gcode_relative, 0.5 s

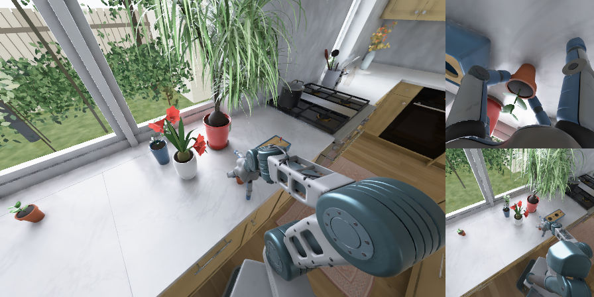R 431 340 980, 33 31 -89, -70 72 0, 53, tips 0 -36 157, 110 0 149, 0 37 157, -110 0 149. Base. Head 30 43. Camera 12 204 1556, 63 36 -69, 50 -87 0

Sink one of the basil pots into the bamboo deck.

G91 G1 X3.6 Y-7.0 Z24.2 A0.1 B-0.2 C-0.3 S38.7
M100 (index) -4.8 0.0 2.6
M100 (ring) 9.5 0.0 4.2
